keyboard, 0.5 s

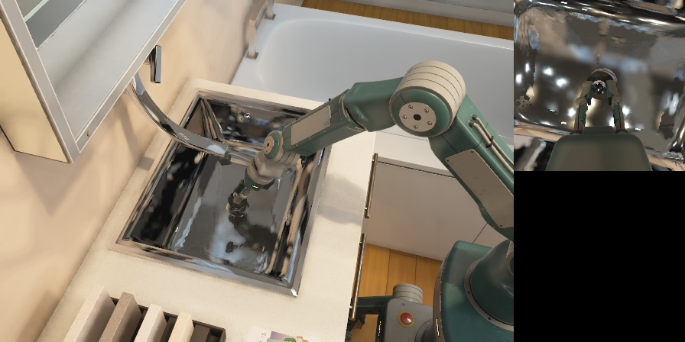R -34 928 687, -50 86 0, 1 0 100, 19. Camera 992, 1 77 64, 100 -1 0

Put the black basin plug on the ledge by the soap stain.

> d27 r27 w1 x19
